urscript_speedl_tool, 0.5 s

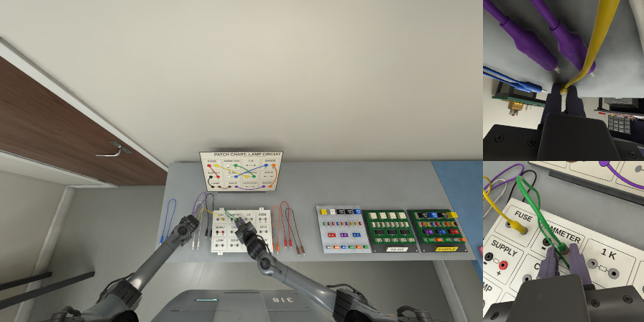R -14 951 11, -39 74 55, 82 0 58, 20. L -366 996 -102, -54 68 -49, 67 0 -74, 11. Base. Head 0 69. Camera 1015, 0 93 36, 100 0 0

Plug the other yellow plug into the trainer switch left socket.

speedl(in_tool([0.000, -0.001, -0.001, 0.00, 0.00, -0.02]), a=5) # right
rq_move(209) # right
speedl(in_tool([0.002, 0.001, 0.000, 0.00, 0.00, 0.00]), a=5) # left
rq_move(255) # left
set_base([0.000, 0.000, 0.000])
set_head([0.00, 0.00])
